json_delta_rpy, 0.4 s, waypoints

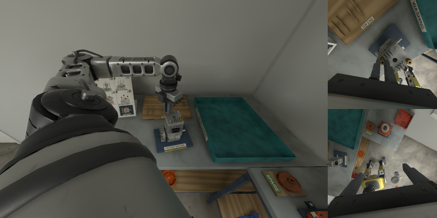R 346 -208 541, 0 0 -100, 0 -100 0, 110. L 332 359 204, 0 0 -100, 11 -99 0, 12. Base. Head 53 42. Camera 90 67 556, 45 59 -67, 80 -60 0

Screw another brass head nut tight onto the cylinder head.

{"right": {"position": {"x": 0.4, "y": -0.4, "z": -0.2}}, "left": {"position": {"x": 1.0, "y": -1.3, "z": -0.1}, "rotation": {"roll": 0.1, "pitch": -0.3, "yaw": -52.4}, "grip": 0.00}, "base": {"forward": -0.1, "left": -0.1, "turn_left": 0.0}}
